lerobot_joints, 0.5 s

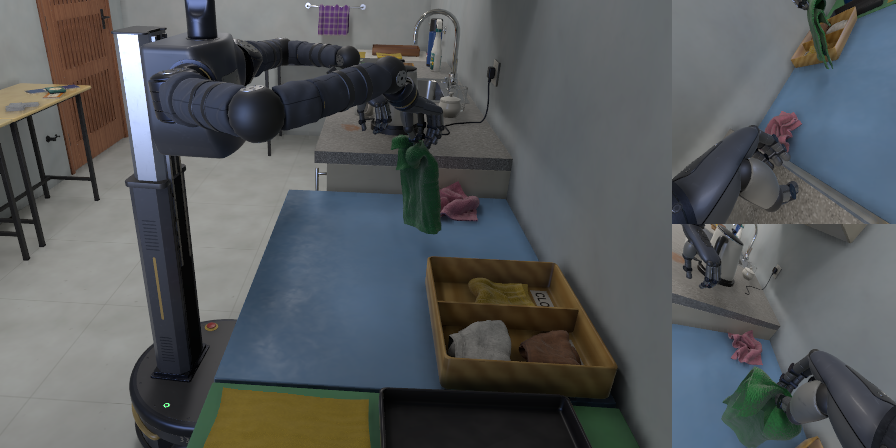R joints 97 47 -89 98 98 -48 -3, 587 -105 299, 12 15 -98, 59 79 19, 3, tips 14 42 123, 20 59 126, 4 59 127, -12 48 121, -28 52 109. L joints 60 85 -58 126 82 -57 12, 448 302 212, 0 0 -100, -86 51 0, 30, tips 15 -25 124, 21 -69 125, 4 -70 125, -13 -70 122, -28 -71 109. Torso joints 687. Base. Camera 558 -1333 670, -11 89 -43, 99 14 2
{"right_j1.pos": 97.1, "right_j2.pos": 47.4, "right_j3.pos": -88.7, "right_j4.pos": 98.3, "right_j5.pos": 97.6, "right_j6.pos": -47.6, "right_j7.pos": -2.7, "right_grip.pos": 3, "right_thumb_x.pos": 14.3, "right_thumb_y.pos": 41.8, "right_thumb_z.pos": 122.8, "right_index_x.pos": 20.5, "right_index_y.pos": 59.5, "right_index_z.pos": 126.3, "right_middle_x.pos": 4.2, "right_middle_y.pos": 59.4, "right_middle_z.pos": 126.8, "right_ring_x.pos": -12.3, "right_ring_y.pos": 48.3, "right_ring_z.pos": 120.8, "right_little_x.pos": -27.7, "right_little_y.pos": 52.2, "right_little_z.pos": 108.9, "left_j1.pos": 59.5, "left_j2.pos": 84.6, "left_j3.pos": -57.8, "left_j4.pos": 125.7, "left_j5.pos": 81.9, "left_j6.pos": -56.9, "left_j7.pos": 11.5, "left_grip.pos": 31, "left_thumb_x.pos": 14.8, "left_thumb_y.pos": -24.5, "left_thumb_z.pos": 124.2, "left_index_x.pos": 21.1, "left_index_y.pos": -69.3, "left_index_z.pos": 125.4, "left_middle_x.pos": 3.8, "left_middle_y.pos": -69.6, "left_middle_z.pos": 125.0, "left_ring_x.pos": -12.7, "left_ring_y.pos": -69.5, "left_ring_z.pos": 121.8, "left_little_x.pos": -27.6, "left_little_y.pos": -71.5, "left_little_z.pos": 109.4, "t1.pos": 686.7, "forward.pos": 0.0, "left.pos": 0.0, "turn_left.pos": 0.0}

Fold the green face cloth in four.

{"right_j1.pos": 92.0, "right_j2.pos": 44.1, "right_j3.pos": -85.8, "right_j4.pos": 102.4, "right_j5.pos": 103.0, "right_j6.pos": -47.2, "right_j7.pos": -14.0, "right_grip.pos": 0, "right_thumb_x.pos": 17.8, "right_thumb_y.pos": 65.3, "right_thumb_z.pos": 111.7, "right_index_x.pos": 20.0, "right_index_y.pos": 41.5, "right_index_z.pos": 119.2, "right_middle_x.pos": 4.6, "right_middle_y.pos": 48.7, "right_middle_z.pos": 121.4, "right_ring_x.pos": -11.7, "right_ring_y.pos": 47.2, "right_ring_z.pos": 120.3, "right_little_x.pos": -27.7, "right_little_y.pos": 52.2, "right_little_z.pos": 108.9, "left_j1.pos": 59.5, "left_j2.pos": 84.5, "left_j3.pos": -57.8, "left_j4.pos": 125.7, "left_j5.pos": 81.8, "left_j6.pos": -56.9, "left_j7.pos": 11.6, "left_grip.pos": 31, "left_thumb_x.pos": 15.0, "left_thumb_y.pos": -24.5, "left_thumb_z.pos": 124.2, "left_index_x.pos": 21.0, "left_index_y.pos": -68.9, "left_index_z.pos": 125.3, "left_middle_x.pos": 3.8, "left_middle_y.pos": -69.1, "left_middle_z.pos": 125.0, "left_ring_x.pos": -12.6, "left_ring_y.pos": -69.3, "left_ring_z.pos": 121.8, "left_little_x.pos": -27.6, "left_little_y.pos": -71.4, "left_little_z.pos": 109.4, "t1.pos": 686.8, "forward.pos": 0.0, "left.pos": 0.0, "turn_left.pos": 0.0}
